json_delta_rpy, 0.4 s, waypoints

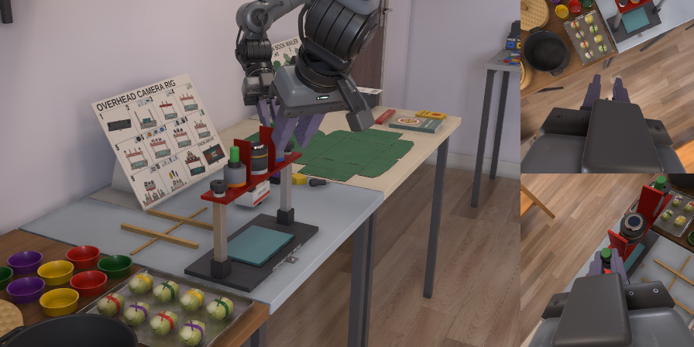R 483 -109 1048, -32 67 -67, 90 43 0, 16. L 376 423 1196, 33 -46 -83, -81 -58 0, 25. Base. Camera 266 1311 1480, 16 -92 -35, -99 -17 0

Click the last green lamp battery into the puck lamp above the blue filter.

{"right": {"position": {"x": -0.7, "y": -1.2, "z": -6.0}, "rotation": {"roll": -0.3, "pitch": -0.1, "yaw": 0.0}, "grip": 0.09}, "left": {"position": {"x": -0.1, "y": -0.3, "z": -0.1}}, "base": {"forward": 0.2, "left": -0.3, "turn_left": 0.0}}
